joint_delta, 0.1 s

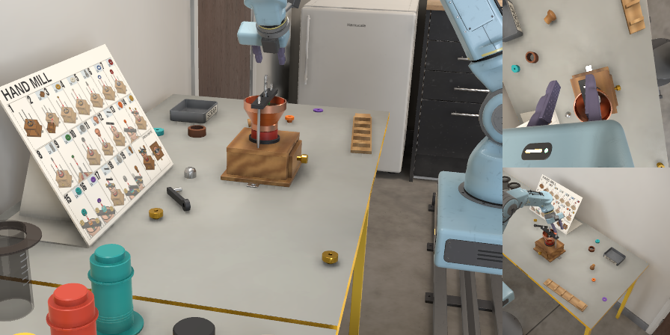R joints 10 25 20 98 -71 88 -84, 547 -72 998, -4 -58 -82, -100 7 0, 41. Torso joints 427. Base. Camera 230 1432 1312, 23 -91 -35, -97 -25 2

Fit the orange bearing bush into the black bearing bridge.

R550519488518499437518500 B500500500
